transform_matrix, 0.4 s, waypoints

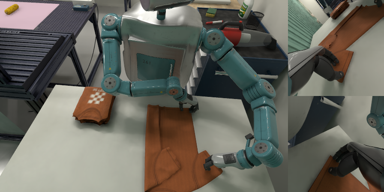R 252 212 21, 0 0 -100, -24 97 0, 30, tips 15 24 124, 21 69 125, 4 69 125. L 519 359 21, -1 0 -100, -24 97 0, 32, tips 15 -24 124, 21 -70 126, 4 -70 126. Base. Camera 814 117 751, -62 -16 -77, -27 96 1
right matrix: -0.971 -0.241 0.002 0.252 -0.241 0.971 -0.004 0.212 -0.001 -0.004 -1.000 0.021; gripper: 0.030; thumb: 0.015 0.024 0.124; index: 0.021 0.069 0.125; middle: 0.004 0.069 0.125
left matrix: -0.970 -0.243 -0.006 0.519 -0.243 0.970 0.002 0.359 0.005 0.003 -1.000 0.021; gripper: 0.032; thumb: 0.015 -0.024 0.124; index: 0.021 -0.070 0.126; middle: 0.004 -0.070 0.126
base: 0.000 0.000 0.000

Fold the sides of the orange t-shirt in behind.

right matrix: -0.968 -0.249 0.002 0.252 -0.249 0.968 -0.002 0.213 -0.001 -0.003 -1.000 0.015; middle: 0.004 0.070 0.125
left matrix: -0.970 -0.243 -0.003 0.519 -0.243 0.970 0.016 0.359 -0.001 0.016 -1.000 0.013; thumb: 0.015 -0.022 0.124; middle: 0.004 -0.070 0.125
